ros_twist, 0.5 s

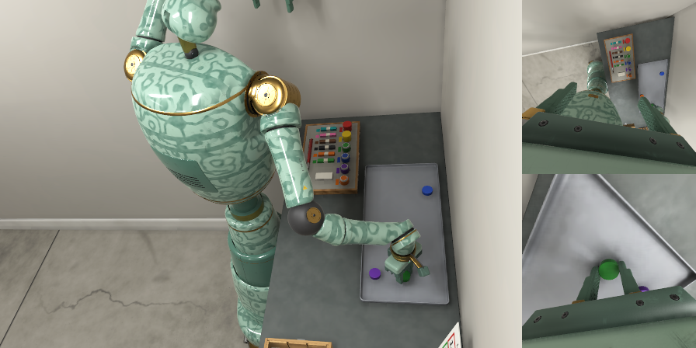R -13 -590 18, 0 0 -100, -97 26 0, 34. L 345 -48 637, 0 0 -100, 0 -100 0, 110. Base. Camera -741 -917 1390, 48 51 -72, 53 -82 -23

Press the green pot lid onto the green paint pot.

right_twist: {linear: {x: 0.022, y: 0.020, z: 0.061}, angular: {x: 0.01, y: 0.01, z: 0.03}}
right_gripper: {position: 0.023}
left_twist: {linear: {x: 0.000, y: 0.000, z: 0.000}, angular: {x: 0.00, y: 0.00, z: 0.00}}
left_gripper: {position: 0.110}
cmd_vel: {linear: {x: 0.000, y: 0.000}, angular: {z: 0.000}}
